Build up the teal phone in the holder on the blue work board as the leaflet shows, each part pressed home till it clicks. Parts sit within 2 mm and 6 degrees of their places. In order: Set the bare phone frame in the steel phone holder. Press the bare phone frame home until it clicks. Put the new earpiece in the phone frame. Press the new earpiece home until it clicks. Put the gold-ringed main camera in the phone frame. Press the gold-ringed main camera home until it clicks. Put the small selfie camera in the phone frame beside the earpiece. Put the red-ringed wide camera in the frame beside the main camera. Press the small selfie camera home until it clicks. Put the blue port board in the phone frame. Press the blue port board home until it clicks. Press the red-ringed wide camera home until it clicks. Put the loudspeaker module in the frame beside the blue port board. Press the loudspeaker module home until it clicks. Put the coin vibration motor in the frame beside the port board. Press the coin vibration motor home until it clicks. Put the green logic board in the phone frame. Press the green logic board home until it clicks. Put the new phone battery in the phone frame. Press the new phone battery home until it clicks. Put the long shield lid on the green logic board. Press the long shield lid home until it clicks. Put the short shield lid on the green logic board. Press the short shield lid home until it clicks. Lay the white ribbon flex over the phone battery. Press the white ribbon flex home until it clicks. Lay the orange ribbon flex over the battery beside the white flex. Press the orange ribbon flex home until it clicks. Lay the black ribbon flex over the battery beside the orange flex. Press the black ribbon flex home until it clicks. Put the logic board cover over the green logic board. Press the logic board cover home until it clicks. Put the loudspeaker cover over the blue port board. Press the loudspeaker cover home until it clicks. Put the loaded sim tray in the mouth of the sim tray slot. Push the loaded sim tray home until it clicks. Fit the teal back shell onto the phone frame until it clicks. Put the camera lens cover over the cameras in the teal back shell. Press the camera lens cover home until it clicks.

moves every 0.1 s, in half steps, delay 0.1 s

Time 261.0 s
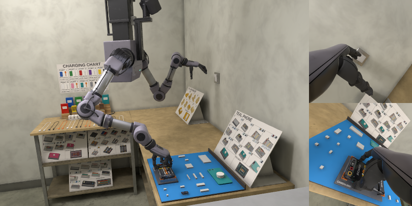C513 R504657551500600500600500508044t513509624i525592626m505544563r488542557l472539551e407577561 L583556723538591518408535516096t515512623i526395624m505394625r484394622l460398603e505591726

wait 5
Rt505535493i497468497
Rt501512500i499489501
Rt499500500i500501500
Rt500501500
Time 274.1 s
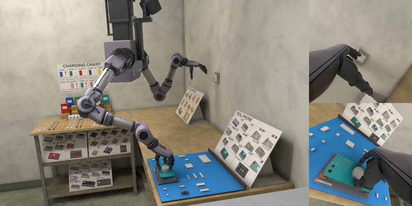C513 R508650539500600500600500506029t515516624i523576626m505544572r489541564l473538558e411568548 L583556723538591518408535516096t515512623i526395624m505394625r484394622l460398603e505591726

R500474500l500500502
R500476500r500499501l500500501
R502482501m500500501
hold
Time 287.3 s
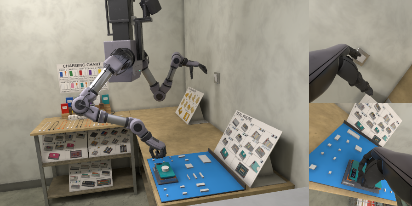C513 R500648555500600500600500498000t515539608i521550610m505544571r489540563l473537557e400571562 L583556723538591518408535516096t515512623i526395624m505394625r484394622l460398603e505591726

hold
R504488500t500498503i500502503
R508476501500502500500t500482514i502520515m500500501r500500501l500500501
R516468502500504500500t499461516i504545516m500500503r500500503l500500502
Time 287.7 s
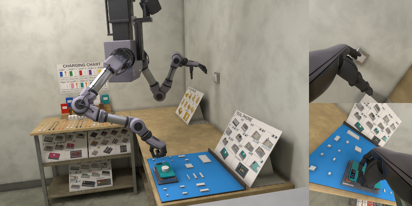C513 R501645555500600500600500498000t515535614i521556617m505544571r489540563l473537557e400570560 L583556723538591518408535516096t515512623i526395624m505394625r484394622l460398603e505591726

R526464506500506500500t500455509i504549508
R536462508500508500500t501467501
R539464509500508500500
R539468509500508500500
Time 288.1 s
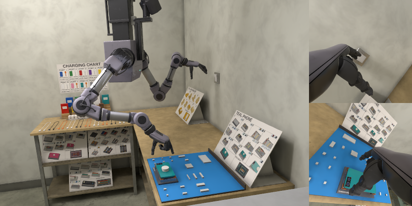C513 R507637557500600500600500492070t515489623i526604625m505544574r489540566l473537559e403573560 L583556723538591518408535516096t515512623i526395624m505394625r484394622l460398603e505591726

R539472509500510500500
R539474509500510500500
R535480510500508500500
R526488506
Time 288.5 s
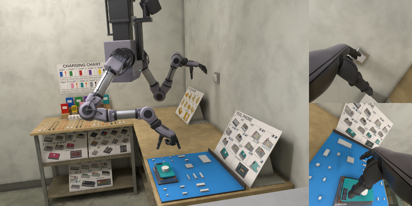C513 R515632559500600500599500486071t515488623i526605625m505544574r489540566l473537559e410581566 L583556723538591518408535516096t515512623i526395624m505394625r484394622l460398603e505591726

R516492504500504500500
R508496501
R504500500
R503502499
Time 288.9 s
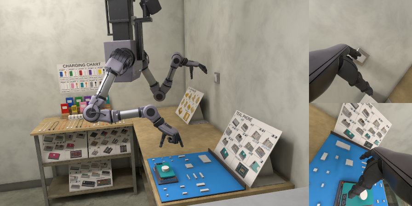C513 R518631559500600501599500484071t515488623i526605625m505544574r489540566l473537559e413584569 L583556723538591518408535516096t515512623i526395624m505394625r484394622l460398603e505591726

hold
hold
hold
hold
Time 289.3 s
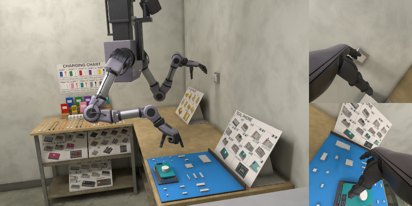C513 R518631559500600501599500484071t515488623i526605625m505544574r489540566l473537559e413584569 L583556723538591518408535516096t515512623i526395624m505394625r484394622l460398603e505591726

hold
hold
hold
hold
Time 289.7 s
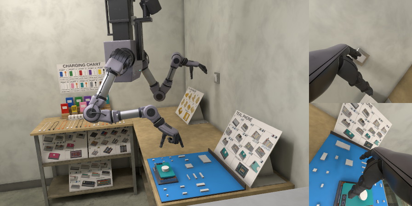C513 R518631559500600500599500484071t515488623i526605625m505544574r489540566l473537559e413584569 L583556723538591518408535516096t515512623i526395624m505394625r484394622l460398603e505591726

done
